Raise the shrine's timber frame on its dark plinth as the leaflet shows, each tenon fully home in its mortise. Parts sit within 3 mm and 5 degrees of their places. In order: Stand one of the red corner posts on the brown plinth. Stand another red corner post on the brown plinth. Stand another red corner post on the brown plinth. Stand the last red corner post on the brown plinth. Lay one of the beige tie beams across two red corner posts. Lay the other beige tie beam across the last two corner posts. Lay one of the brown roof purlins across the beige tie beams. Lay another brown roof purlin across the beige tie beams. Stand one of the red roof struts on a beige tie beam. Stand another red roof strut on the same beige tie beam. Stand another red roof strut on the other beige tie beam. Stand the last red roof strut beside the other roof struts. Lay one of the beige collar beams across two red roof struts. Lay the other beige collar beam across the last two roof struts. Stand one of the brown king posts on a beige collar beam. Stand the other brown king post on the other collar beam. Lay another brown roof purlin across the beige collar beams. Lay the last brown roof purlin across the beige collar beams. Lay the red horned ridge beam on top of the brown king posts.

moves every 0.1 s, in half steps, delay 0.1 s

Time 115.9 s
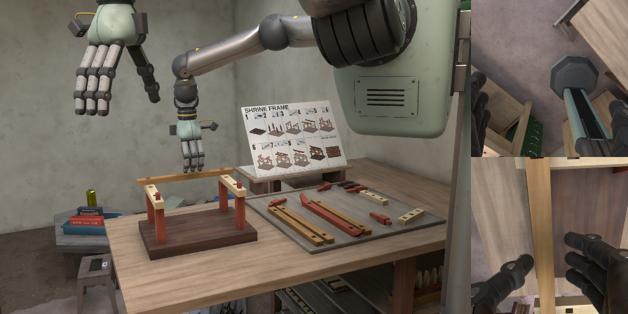C514 R463583582500600498541498409033t500474645i523524647m500525647r477525647e533486568 L453517430500600501546499589126t500576645i523426647m500426647r477426647e496428367

R583484488498468500500i500499500m500499500r500499500
R581494486498464500500
R573500488500464500500t500501500
R569502489500464500500
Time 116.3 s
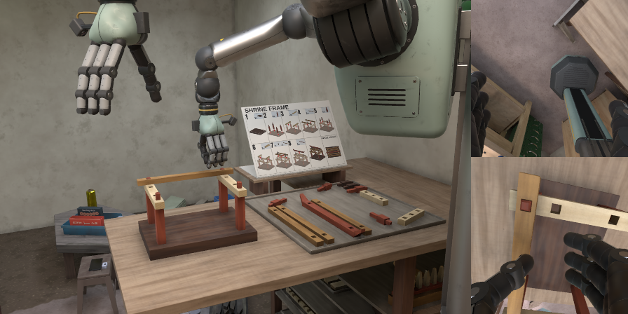C514 R481582580500600498563499423032t500474645i523524647m500524646r477524647e548480581 L454517430500600501546499589126t500576645i523426647m500426647r477426647e496428367

R567504489500464500500
R563506490500464500500
R563506490500464500500e540486519
R561508490500464500500
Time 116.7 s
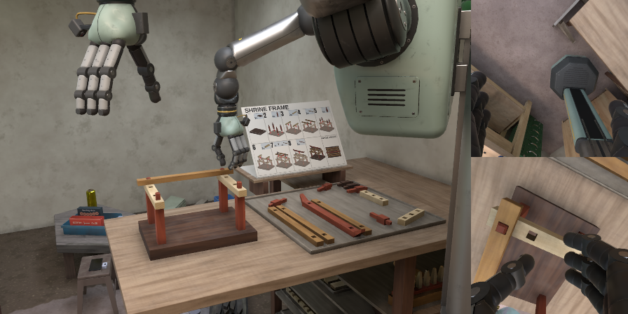C514 R494583578499600499582500443031t500475645i523524647m500524646r477524647e560477587 L453517430500600501546499589126t500576645i523426647m500426647r477426647e496428367

R561508488500462500500e540506519
R559510489500462500500e549518523
R557514491500464500500
R557516491500464500500
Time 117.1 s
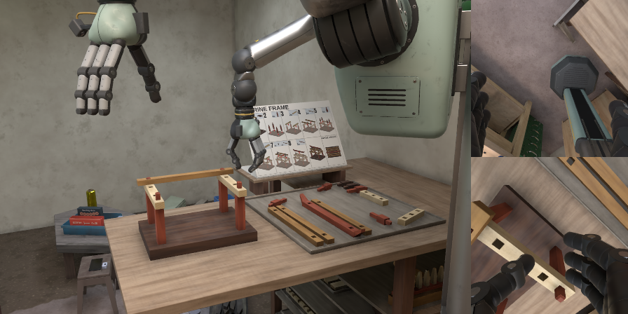C514 R507586575499600499595500469031t500475645i523524647m500524646r477524647e570479592 L454517430500600501546499589126t500576645i523426647m500426647r477426647e496428367

R559516491500464500500e548522517
R559520489500464500500
R559524489500464500500e543530512
R559528489500464502500e547528511
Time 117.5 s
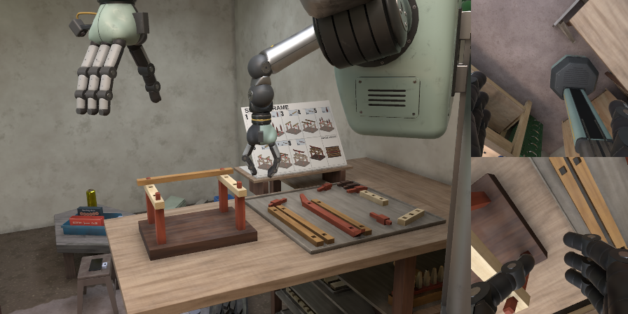C514 R519591573499600500600501496031t500475645i523524647m500524646r477524647e581484595 L454517430500600501546499589126t500576645i523426647m500426647r477426647e496428367

R559536491500464502500e542524508
R557542491502464500500e534528506
R555552489502464500500e533542504 Le497502505
R551560490500466500500
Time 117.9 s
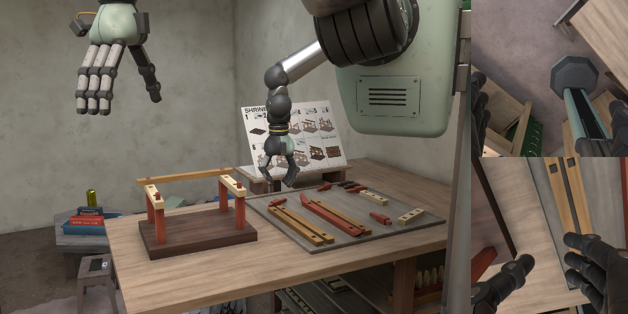C514 R532600572499600501597501524031t500475645i523524647m500524646r477524647e590491597 L454517430500600501546499589126t500576645i523426647m500426647r477426647e495428367

R544564494500474500500
R532560496500482500500
R519548494500490502500
R511538496500496502500e502526498
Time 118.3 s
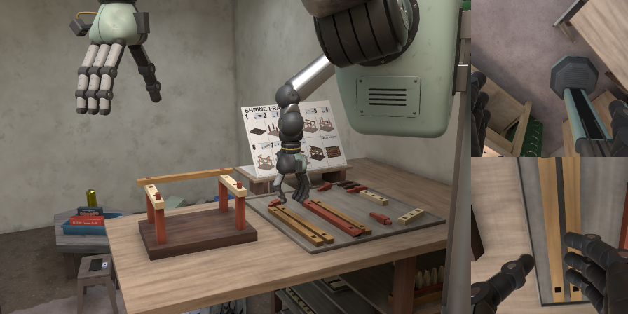C514 R539614571499600500592501538031t500475645i523524647m500524646r477524647e592497597 L454517430500600501546499589126t500576645i523426647m500426647r477426647e495428367

R507522497e504524497
R506508497
hold
hold
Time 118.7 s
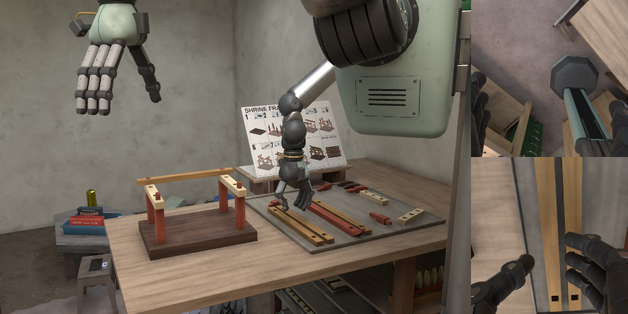C514 R539617570498600500592501539031t500475645i523524647m500524646r477524647e593500596 L454517430500600501546499589126t500576645i523426647m500426647r477426647e495428367

hold
hold
R500498500
R498498498
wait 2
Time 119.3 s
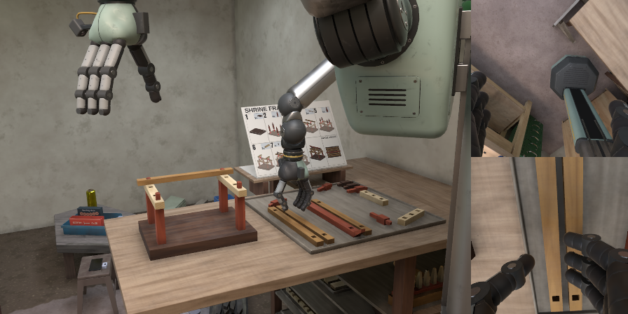C514 R539617570498600500592502539031t500475645i523524647m500524646r477524647e593500596 L454517430500600501546499589126t500576645i523426647m500426647r477426647e495428367

R503504485i500499500r500499500
R507512470500500498500
R508524470t500504499i500497499m500498499r500497499
R506532480t500499500i500499500m500501500r500499500
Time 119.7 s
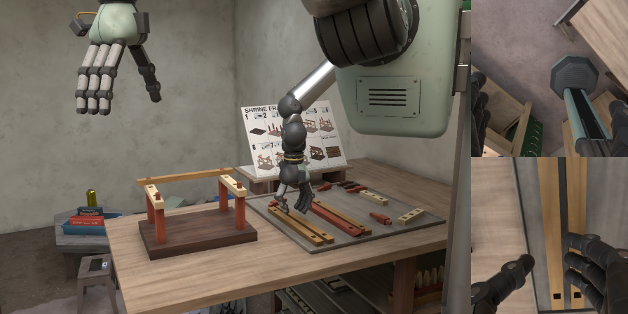C514 R540620566499600500592501539030t500475644i523522647m500523646r477523647e590502596 L454517430500600501546499589126t500576645i523426647m500426647r477426647e495428367

R504534489t500503500i500498500m500499500r500498500
R501530496t500505499i500497500m500497500r500497500
R502522498t500507498i500496499m500496499r500496499
R502516498t500499500i500501500m500501500r500501500
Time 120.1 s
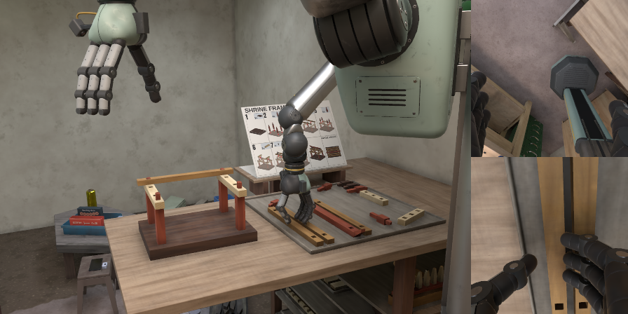C514 R540627565499600500592500539024t500480644i523519646m500521646r477520646e587506595 L453517430500600501546499589126t500576645i523426647m500426647r477426647e495428367

R497508496t500497501m500501500
R493500495m500501501
R491500496i500502501
R491500496
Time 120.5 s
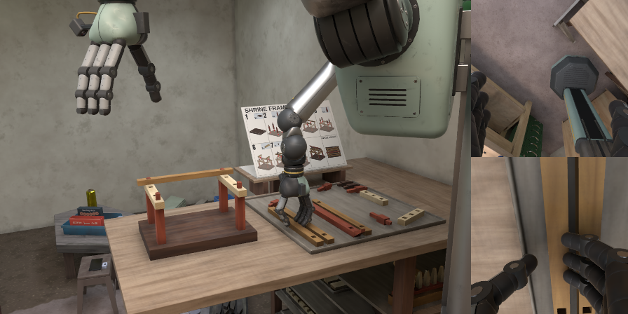C514 R539628564499600500592501539027t500477644i523521646m500522646r477522646e586506595 L454517430500600501546499589126t500576645i523426647m500426647r477426647e495428367

R497498496i500501500
R502498500
R507500503
R509500502i500499500
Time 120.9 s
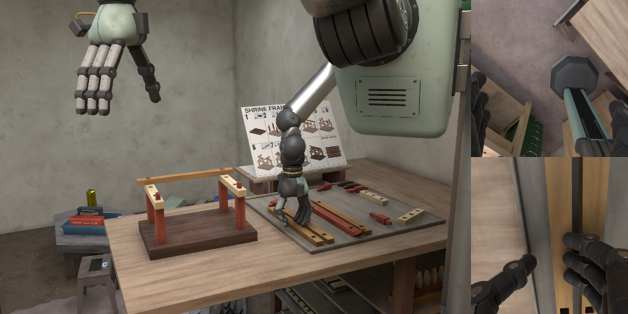C514 R538627564499600500592501539026t500477645i523522646m500521646r477522646e586506595 L453517430500600501546499589126t500576645i523426647m500426647r477426647e495428367

R508504500
R506508501
R504512499m500503501
R504516499i500501501r500502501
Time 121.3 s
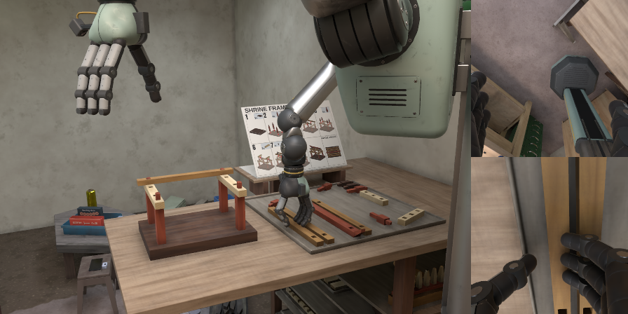C514 R539628565499600501592500539024t500477645i523521646m500519646r477520646e586507595 L454517430500600501546499589126t500576645i523426647m500426647r477426647e495428367

R504518499i500502501m500504501
R504522499t500501500i500501501m500503501r500501501
Rt500504500i500497501r500498501
Ri500498502
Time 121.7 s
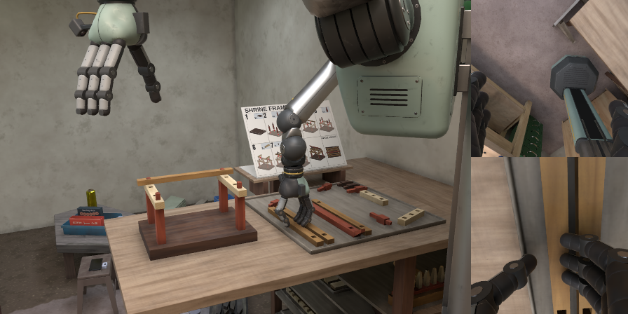C514 R539628565500600501592499539022t500478645i523520645m500518645r477519645e585507595 L454517430500600501546499589126t500576645i523426647m500426647r477426647e495428367

Rt500504501r500499502
Rt500504501i500498502m500504502r500499502
Rr500499502
Rr500499502
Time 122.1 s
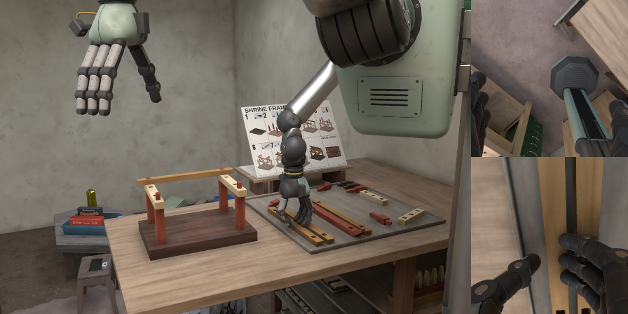C514 R540628565501600501592499538017t500482645i523518645m500517645r477518645e585507595 L454517430500600501546499589126t500576645i523426647m500426647r477426647e495428367

Ri500498502r500499502
Rr500498502
hold
Ri500498501
Ri500497501r500498501
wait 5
Rt500502499i500502501m500502501r500502501
Rt500506498i500500501m500500501r500500501
Rt500509496i500498500m500498500r500498500
Rt500512495i500495500m500496500r500496500
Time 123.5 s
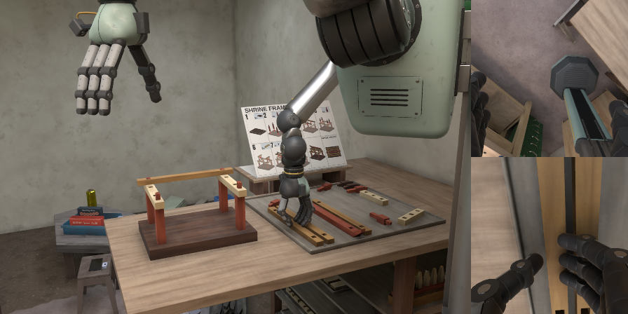C514 R540628565501600501592499539015t500485645i523517645m500518645r477517645e585507595 L454517430500600501546499589126t500576645i523426647m500426647r477426647e495428367

Rt500509496
Rt500505498
Rt500501499
Rt500498501i500498501m500499501
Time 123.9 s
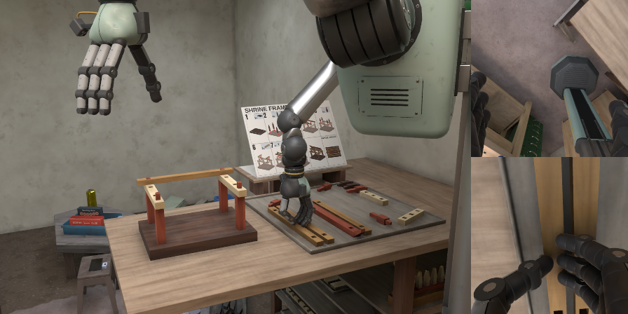C514 R540628565501600501592499539002t500496640i523515644m500515644r477515644e585507595 L454517430500600501546499589126t500576645i523426647m500426647r477426647e495428367

Rt500497501r500499501
Rt500497502i500499501m500500501
Rr500500501
Rt500498501
R500500500500500500500i500499501
hold
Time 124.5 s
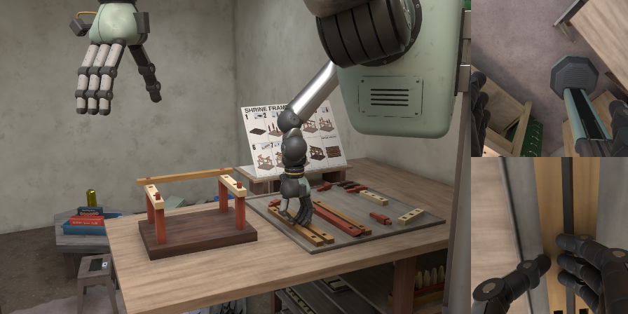C514 R540628565501600501592499538005t500492642i523515645m500516645r477515645e585507595 L454517430500600501546499589126t500576645i523426647m500426647r477426647e495428367

Rr500499500
Ri500499500
R504498497500500500500m500499500
Rt500500501i500500501m500501501r500500501
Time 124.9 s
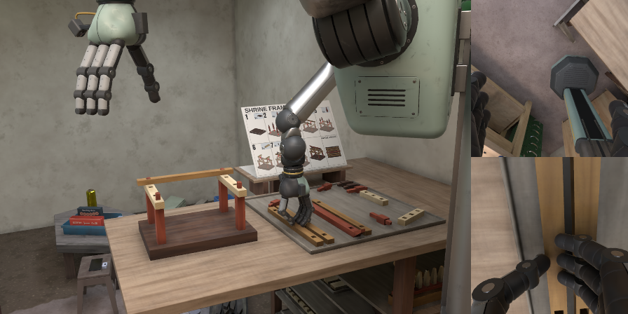C514 R540628565502600501592498538006t500492642i523514645m500515645r477515645e585507595 L453517430500600501546499589126t500576645i523426647m500426647r477426647e495428367

Rt500498501m500500501
Rt500499500i500499500m500499500r500499500
Rt500500499
Rt500499500i500499500
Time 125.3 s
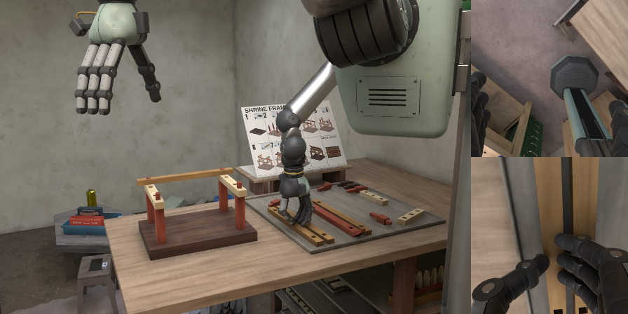C514 R540628565502600501592498538006t500491642i523514646m500515646r477514645e585507595 L453517430500600501546499589126t500576645i523426647m500426647r477426647e495428367

Rt500493501i500504500m500503500r500503500
Rt500487502i500507501m500506501r500507501
Rt500487502i500508501m500507501r500508501
Ri500506501r500505501
hold
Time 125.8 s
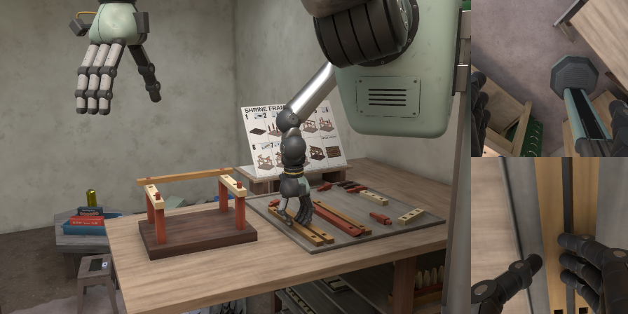C514 R540628565502600501592498538020t500481644i523519646m500519646r477519646e585507595 L454517430500600501546499589126t500576645i523426647m500426647r477426647e495428367

hold
hold
R500500498500500502500
R497500494499500504500
R500488492497500505500
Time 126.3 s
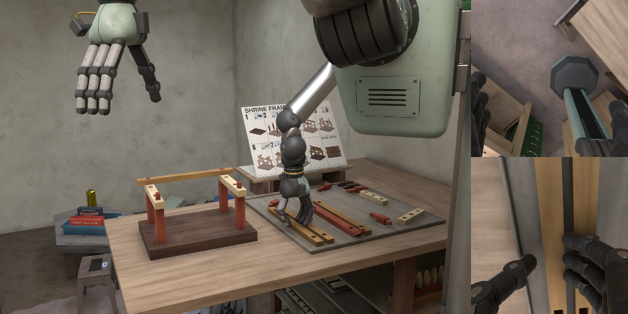C514 R540628565501600501592499538027t500477645i523522647m500522646r477521647e586507595 L454517430500600501546499589126t500576645i523426647m500426647r477426647e495428367

R505470493
R509460492
R512458488
R513466485
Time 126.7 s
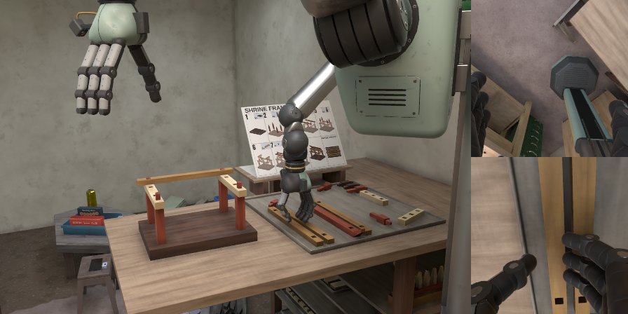C514 R541622563499600500592501539027t500477645i523522647m500522646r477522647e590503596 L454517430500600501546499589126t500576645i523426647m500426647r477426647e495428367

R513474485
R512486490
R505494493
hold
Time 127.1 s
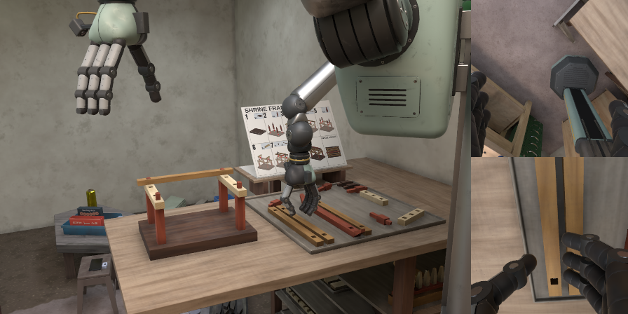C514 R543617561499600500592501538027t500477645i523522647m500522646r477522647e592502596 L454517430500600501546499589126t500576645i523426647m500426647r477426647e495428367

hold
R500500502
R494504511
R487512519
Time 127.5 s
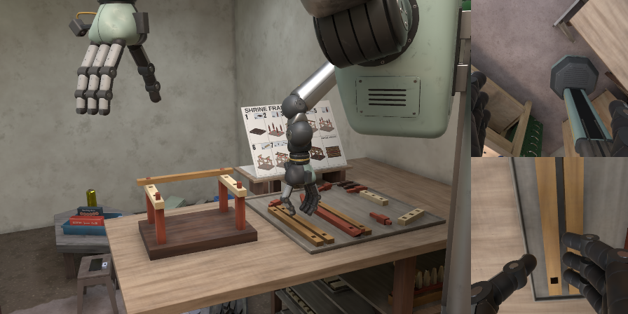C514 R543617561499600500592501539027t500477645i523522647m500522646r477522647e592502596 L453517430500600501546499589126t500576645i523426647m500426647r477426647e495428367

R487524519
R492534514
R497534505
R500528500
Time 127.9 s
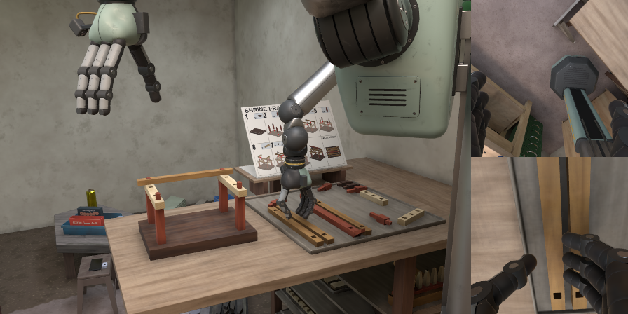C514 R540623565500600500592500538027t500477645i523522647m500522646r477522647e589505595 L453517430500600501546499589126t500576645i523426647m500426647r477426647e495428367

R502522500
R502514498
R499506496
R493502495
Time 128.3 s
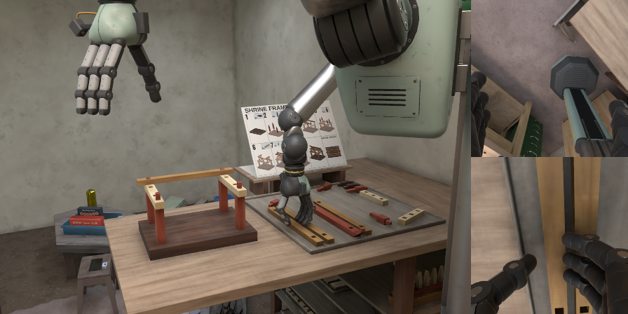C514 R540628565500600500592500538027t500477645i523522647m500522646r477522647e588507595 L454517430500600501546499589126t500576645i523426647m500426647r477426647e495428367

R489500494
R491498496
R498496498
R504496501i500499500
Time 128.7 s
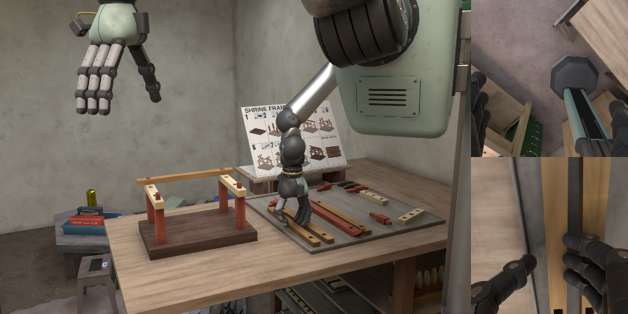C514 R538628564500600500592500538027t500477645i523523647m500522646r477522647e586507595 L453517430500600501546499589126t500576645i523426647m500426647r477426647e495428367

R509498502
R511502502
R508504500
R502506500
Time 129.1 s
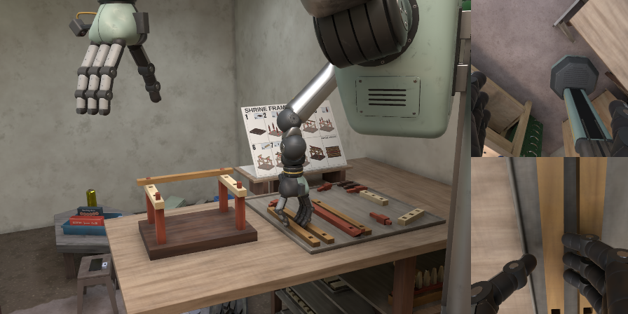C514 R539628565499600500592500538027t500477645i523522647m500522646r477522647e587507595 L454517430500600501546499589126t500576645i523426647m500426647r477426647e495428367

R500508498
R502508498
R502508498
R502508498
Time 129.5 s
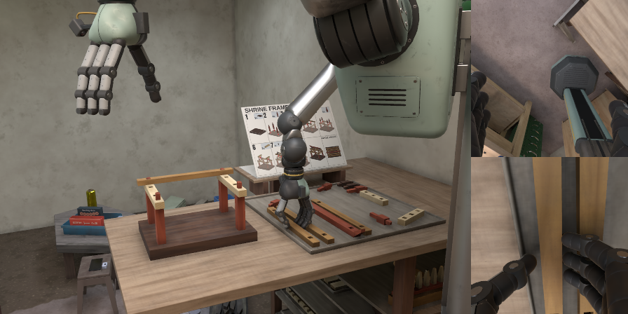C514 R539630565499600500592501538027t500477645i523522647m500522646r477522647e587509594 L453517430500600501546499589126t500576645i523426647m500426647r477426647e495428367

hold
R504502499i500501500
Rt500501500i500499500m500499500r500498500
Rt500504500i500495500m500496500r500495500
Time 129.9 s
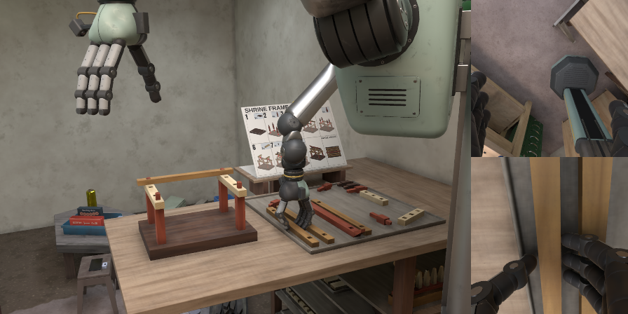C514 R539631565499600500592500539027t500477645i523521646m500522646r477522647e586509594 L454517430500600501546499589126t500576645i523426647m500426647r477426647e495428367

hold
Rt500504500i500495500m500496500r500495500
Rt500499500i500501500m500496500
Rt500508497i500495498m500497499r500496498
Rt500516494i500491497m500493498r500493497
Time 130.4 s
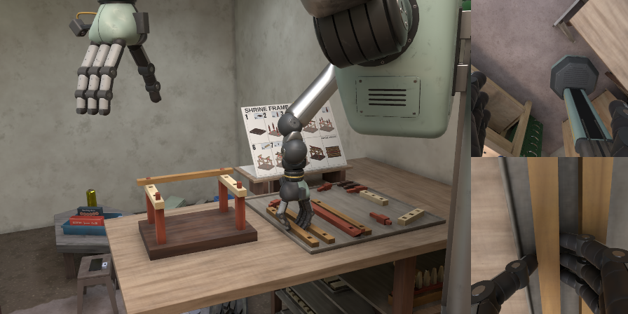C514 R539631565499600500592500538021t500478645i523519647m500518647r477517647e586509594 L454517430500600501546499589126t500576645i523426647m500426647r477426647e495428367

Rt500521491i500488496m500491496r500491496
hold
Rt500519492m500490496r500490496
Rr500490497
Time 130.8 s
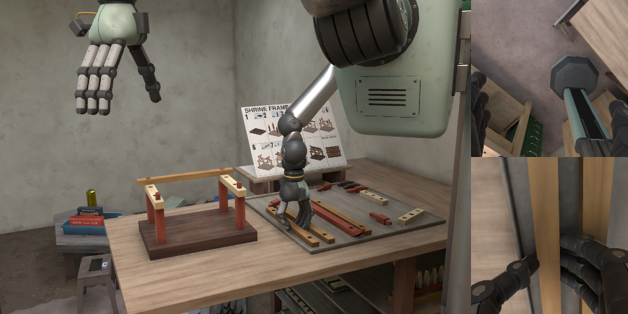C514 R539631565499600500592501538018t500481644i523518646m500517646r477517646e586509594 L454517430500600501546499589126t500576645i523426647m500426647r477426647e495428367

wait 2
R500484498e494490501
R499468494e499480504
R497452486500504500500
R496442478500512500500
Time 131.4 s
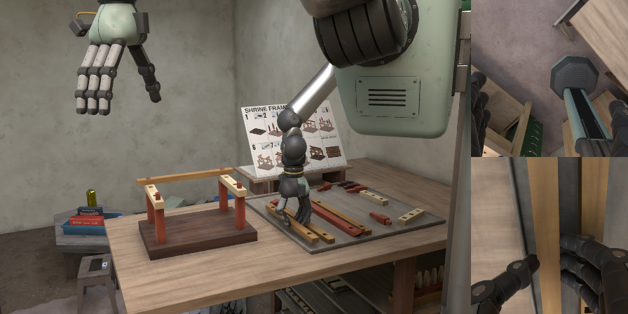C514 R539625563499600500593501537018t500481644i523518646m500517646r477517646e587506595 L453517430500600501546499589126t500576645i523426647m500426647r477426647e495428367

R488432468500520500500
R480426457500528498500
R464420448500538498500
R452420442500548498500
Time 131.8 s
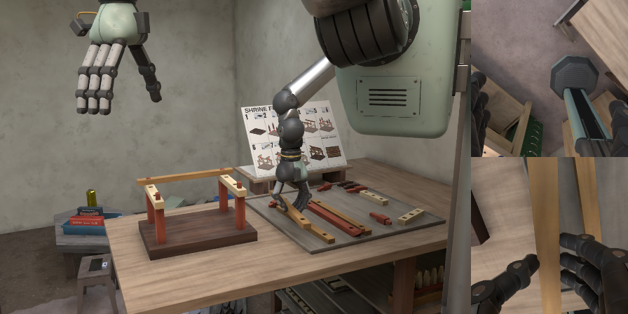C514 R534609555499600500599501517018t500481644i523518646m500517646r477517646e583501595 L454517430500600501546500589126t500576645i523426647m500426647r477426647e495428367

R438422443500556498500e422470486
R428426445500560498500e412472478
R417434449500564500500e407464471
R408442455500566500500e406454465
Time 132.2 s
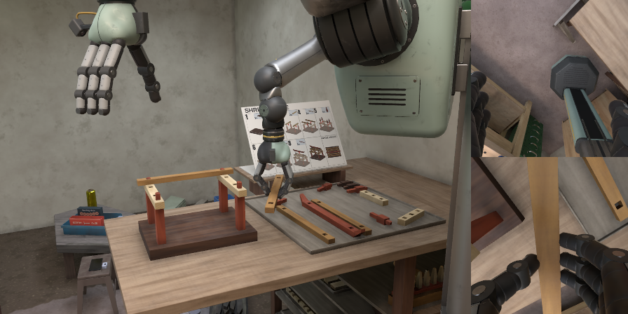C514 R521595544500600499598500479018t500481644i523518646m500517646r477517646e571496593 L453517430500600501546500589126t500576645i523426647m500426647r477426647e495428367

R401448462500566498500e406446455 Le501502504
R398452469500564498500e413450451
R393456476500562500500e420452446
R395464485498558500500e431470446
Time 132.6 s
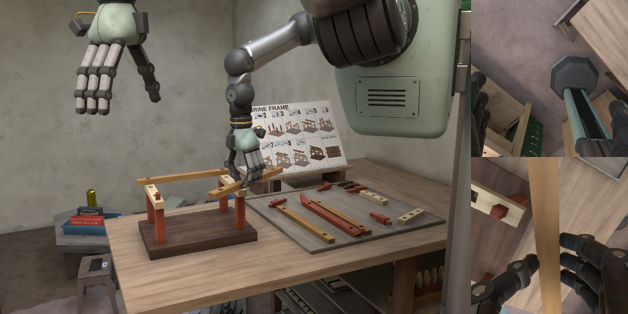C514 R496583536500600499572499430018t500481644i523518646m500517646r477517646e546483580 L453517430500600501546499589126t500576645i523426647m500426647r477426647e496428367

R396472498498552500500e439484449
R404480510500544500500e443482446
R417490522500534500500e454488454
R430500528500524502500e462504460
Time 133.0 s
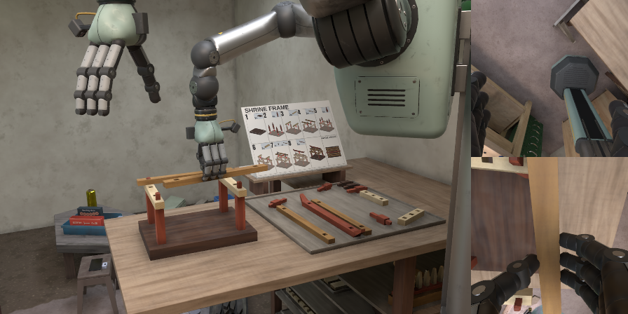C514 R474578537501600497544497410018t500481644i523518646m500517646r477517646e534479569 L453517430500600501546499589126t500576645i523426647m500426647r477426647e496428367

R451514530500516502500
R468520524500508502500
R485522517
R496518509
